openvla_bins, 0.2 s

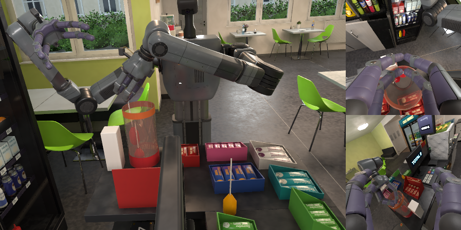R -353 -231 874, 71 48 -52, -69 63 -35, 151, tips 22 -87 176, 22 87 176, -22 87 176, -22 -87 176. L -186 -80 990, -52 68 52, 32 -41 86, 0, tips 22 9 175, 22 -8 175, -22 -9 176, -22 10 176. Camera 606, -6 -91 -41

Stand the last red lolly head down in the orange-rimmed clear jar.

128 128 128 128 128 128 255 128 128 128 128 128 128 128 128 128 128 128 128 130 150 138 127 128 128 0 128 128 128 128 128 128 128 128 128 128 128 128
